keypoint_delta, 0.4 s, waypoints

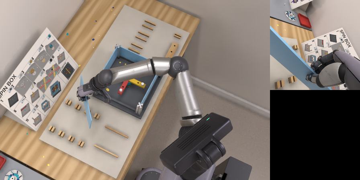R -141 1394 582, -1 100 2, -99 -1 -13, 0, tips 12 33 105, 18 43 102, 3 46 106, -8 34 55. Base. Camera 1608, 6 91 41, 100 -6 0

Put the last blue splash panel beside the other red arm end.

R574479531494500511501501492t500516494i499491495m500496498r501500500 B500500500
